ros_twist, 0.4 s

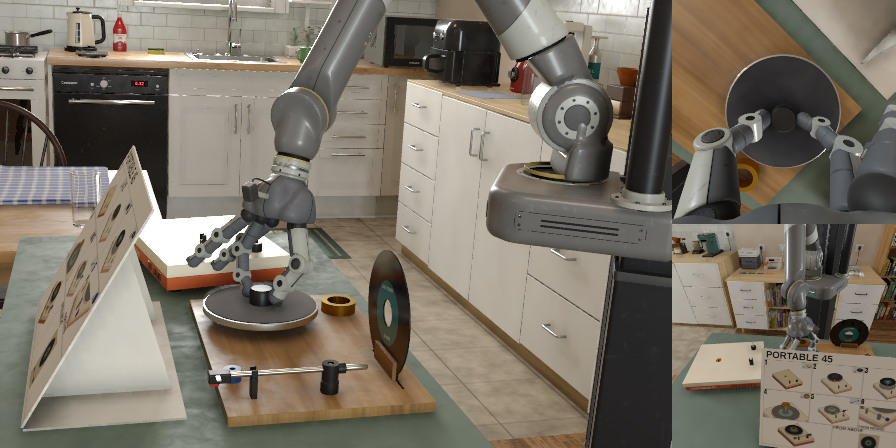R 486 260 67, 10 29 -95, 94 -34 0, 33, tips 0 -30 176, 30 124 157, 0 27 178, -30 124 157. Camera 40 1506 517, 25 -93 -25, -96 -27 6

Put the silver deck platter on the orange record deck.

twist: {linear: {x: 0.000, y: 0.001, z: -0.002}, angular: {x: 0.00, y: 0.00, z: 0.00}}
gripper: {position: 0.016}
thumb: {thumb_x: 0.000, thumb_y: 0.045, thumb_z: -0.016}
index: {index_x: 0.000, index_y: -0.027, index_z: 0.021}
middle: {middle_x: 0.000, middle_y: -0.065, middle_z: -0.029}
ring: {ring_x: 0.000, ring_y: -0.027, ring_z: 0.021}
